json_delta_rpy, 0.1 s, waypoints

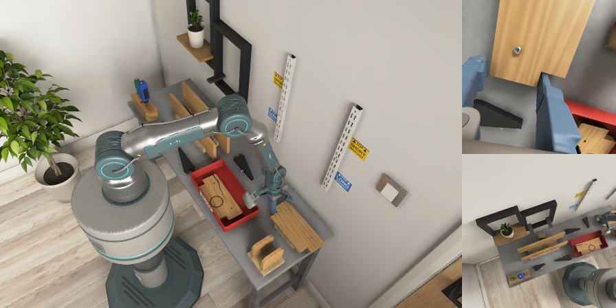R 448 -418 27, -5 -18 -98, -95 31 -1, 81. Base. Camera -306 -725 1373, 51 38 -77, 61 -79 2

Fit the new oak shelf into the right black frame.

{"arm": {"position": {"x": 1.0, "y": -2.3, "z": -1.6}}, "base": {"forward": -0.4, "left": -0.8, "turn_left": 0.0}}
